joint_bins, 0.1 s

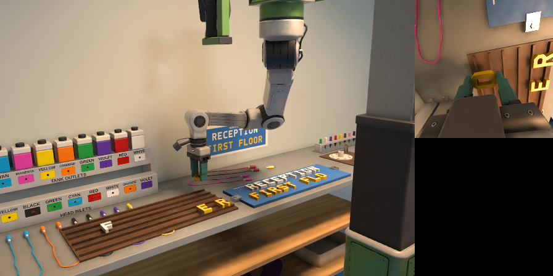R joints 45 47 -105 116 -135 97 -18, 598 166 937, 0 -1 -100, -100 -3 0, 49. Torso joints 605. Base. Camera -555 879 1406, 81 -53 -23, -55 -83 -2

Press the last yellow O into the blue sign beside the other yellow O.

127 128 128 128 128 128 128 106 128 129 115 128
